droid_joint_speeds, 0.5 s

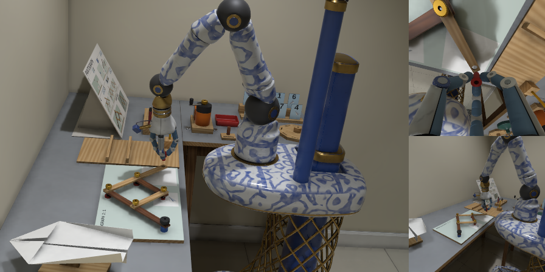R joints -35 22 -42 133 13 36 82, 362 -42 91, -10 -11 -99, -14 -98 13, 15, tips 0 -16 146, 12 8 147, -14 7 146. Torso joints 532. Base. Camera 420 1538 862, -11 -91 -40, -99 7 10

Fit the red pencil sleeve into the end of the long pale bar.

[0.01, 0.02, 0.02, 0.00, 0.02, -0.02, -0.01, 1.00, 0.000, 0.000, 0.000, 0.000, 0.000, 0.000, 0.000, 0.000, 0.000, 0.000, 0.000, 0.000, 0.000]
